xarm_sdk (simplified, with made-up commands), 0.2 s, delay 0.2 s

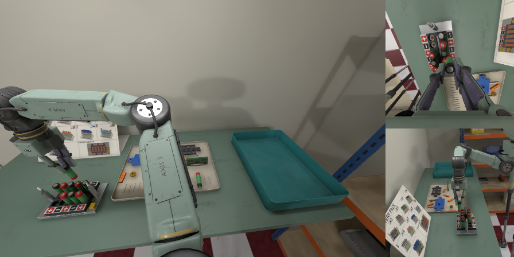R 605 413 174, 1 0 -100, 99 -16 1, 19. Base. Camera 243 -11 561, 81 -10 -58, -12 -99 0
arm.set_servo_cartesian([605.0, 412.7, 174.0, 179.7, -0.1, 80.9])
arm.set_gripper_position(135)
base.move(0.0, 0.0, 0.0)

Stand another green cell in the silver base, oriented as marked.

arm.set_servo_cartesian([549.9, 452.5, 165.6, 179.9, 0.0, 96.0])
arm.set_gripper_position(0)
